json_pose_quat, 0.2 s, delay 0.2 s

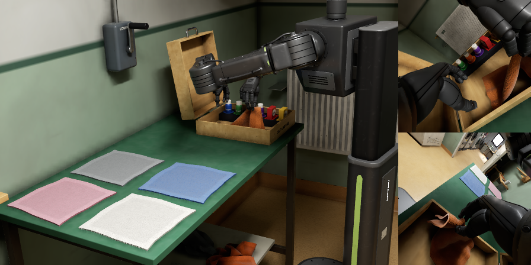R 393 -3 956, 0 0 -100, -19 98 -1, 17, tips 13 23 105, 20 52 106, 5 53 106, -8 34 55, -18 33 50. L 531 18 959, 0 1 -100, -19 98 1, 52, tips 12 -7 105, 20 -72 105, 5 -72 105, -8 -34 55, -18 -32 50. Base. Camera -709 1580 1532, 62 -71 -33, -76 -65 -4
{"right": {"position": [0.393, -0.003, 0.956], "rotation": [0.002, -0.096, 0.995, -0.002], "gripper": 0.017, "thumb": [0.013, 0.023, 0.105], "index": [0.020, 0.052, 0.106], "middle": [0.005, 0.053, 0.106], "ring": [-0.008, 0.034, 0.055], "little": [-0.018, 0.033, 0.050]}, "left": {"position": [0.531, 0.018, 0.959], "rotation": [0.001, 0.094, -0.996, -0.003], "gripper": 0.052, "thumb": [0.012, -0.007, 0.105], "index": [0.020, -0.072, 0.105], "middle": [0.005, -0.072, 0.105], "ring": [-0.008, -0.034, 0.055], "little": [-0.018, -0.032, 0.050]}, "base": [0.000, 0.000, 0.000]}

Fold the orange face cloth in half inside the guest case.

{"right": {"position": [0.393, 0.001, 0.955], "rotation": [0.002, -0.097, 0.995, -0.002], "gripper": 0.000, "thumb": [0.012, 0.029, 0.104], "index": [0.020, 0.043, 0.105], "middle": [0.005, 0.043, 0.105], "ring": [-0.008, 0.033, 0.055], "little": [-0.017, 0.033, 0.050]}}
